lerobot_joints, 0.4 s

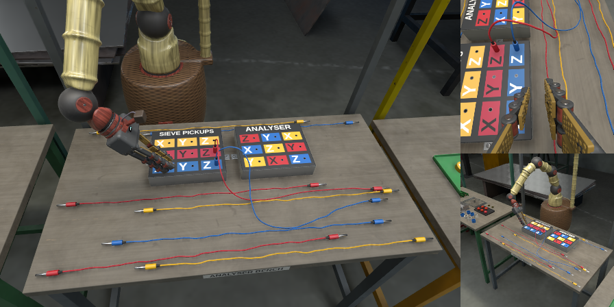R joints 13 18 30 89 43 61 50, 598 39 140, 0 61 -79, 100 -1 0, 24. Torso joints 187. Base. Camera 1169 145 809, -66 10 -75, 11 99 3
{"j1.pos": 13.0, "j2.pos": 17.7, "j3.pos": 29.7, "j4.pos": 88.8, "j5.pos": 42.9, "j6.pos": 61.1, "j7.pos": 50.1, "grip.pos": 18, "t1.pos": 187.4, "forward.pos": 0.0, "left.pos": 0.0, "turn_left.pos": 0.0}

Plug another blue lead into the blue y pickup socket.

{"j1.pos": 9.4, "j2.pos": 23.9, "j3.pos": 23.8, "j4.pos": 79.7, "j5.pos": 23.8, "j6.pos": 57.8, "j7.pos": 67.1, "grip.pos": 18, "t1.pos": 187.3, "forward.pos": 0.1, "left.pos": -0.2, "turn_left.pos": 0.0}
